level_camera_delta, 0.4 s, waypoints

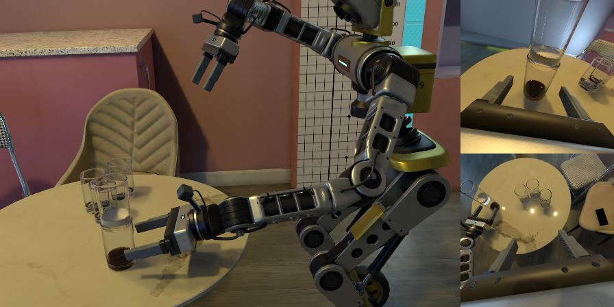R -78 260 1181, -50 84 -21, -39 0 92, 82. L -202 501 829, -97 26 1, 1 0 100, 93. Camera 1287, -1 36 93, 100 3 0

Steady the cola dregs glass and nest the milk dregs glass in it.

R500500500500500500500 L567482500500500500500
